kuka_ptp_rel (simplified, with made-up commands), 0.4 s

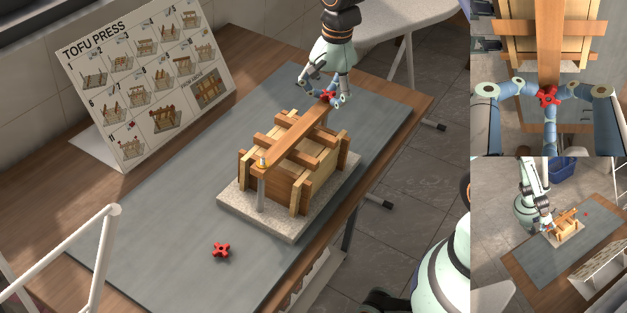R joints 17 0 116 4 54 11, 352 -106 165, -1 0 -100, 87 -49 0, 21, tips 0 -24 132, 13 9 131, -12 10 131. Torso joints 181. Base. Camera -28 767 848, 43 -60 -68, -81 -59 1

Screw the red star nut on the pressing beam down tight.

PTP_REL {A1 0.04, A2 0.34, A3 -0.23, A4 0.05, A5 0.11, A6 23.37}
GRIP(6.0)
SET_index({index_x 2.1, index_y -0.8, index_z 1.0})
SET_middle({middle_x -1.0, middle_y 0.0, middle_z 1.0})
